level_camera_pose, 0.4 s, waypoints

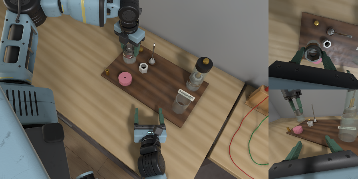R 60 724 278, 0 27 96, 100 -1 0, 80. L -15 653 528, 0 100 0, 79 0 -61, 57. Base. Camera 774, 0 89 46, 100 -1 0
R515681320500527596600499500080 L496663382500600500579500439057 B500500500

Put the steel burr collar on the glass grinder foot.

R515681320500527596600500500080 L499661375500600500599500512046 B499500500
